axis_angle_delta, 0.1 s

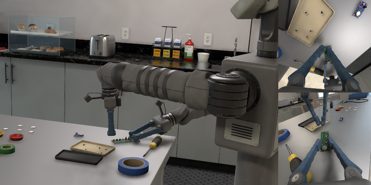R 596 -124 25, 47 82 -32, 87 -50 0, 24. L 644 -24 55, -4 -8 -100, 65 -76 3, 6. Camera -397 1286 615, 56 -80 -22, -81 -58 5

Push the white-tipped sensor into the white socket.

right position: 0.0 -0.1 -0.8; rotation: -0.82 0.54 -0.19 0.6
left position: 1.9 6.4 0.0; rotation: 0.11 -0.11 -0.99 21.3; gripper: 0.8
